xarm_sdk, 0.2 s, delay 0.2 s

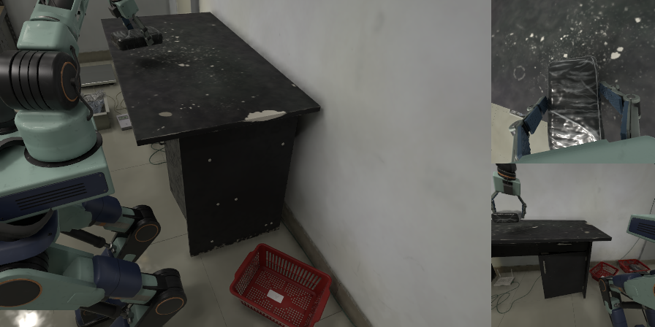R 356 720 826, 35 29 -89, 36 -92 -16, 115. Camera 95 -671 1283, 38 68 -63, 89 -46 5
arm.set_servo_cartesian([355.6, 720.0, 826.1, -170.0, -25.4, 17.0])
arm.set_gripper_position(709)

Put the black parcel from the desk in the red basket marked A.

arm.set_servo_cartesian([353.4, 710.0, 836.3, -170.2, -25.1, 17.0])
arm.set_gripper_position(651)
